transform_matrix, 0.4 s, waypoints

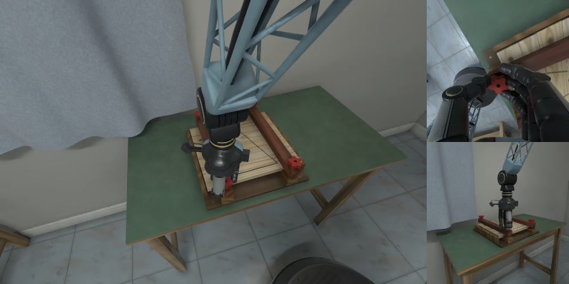R 573 171 885, 0 1 -100, 68 -73 0, 26, tips 0 -24 175, 30 11 174, 0 26 178, -30 16 176. Base. Camera 330 337 1385, 58 -34 -74, -56 -83 -5
matrix: 0.731 0.683 0.003 0.573 0.683 -0.731 0.008 0.171 0.008 -0.004 -1.000 0.885; gripper: 0.026; thumb: 0.000 -0.024 0.175; index: 0.030 0.011 0.174; middle: 0.000 0.026 0.178; ring: -0.030 0.016 0.176
base: 0.000 0.000 0.000

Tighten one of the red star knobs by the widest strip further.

matrix: 0.959 0.282 0.000 0.576 0.282 -0.959 0.003 0.165 0.001 -0.003 -1.000 0.884; gripper: 0.011; thumb: 0.000 -0.003 0.166; index: 0.030 0.010 0.174; middle: 0.000 0.009 0.173; ring: -0.030 0.010 0.174
base: 0.000 0.000 -0.001
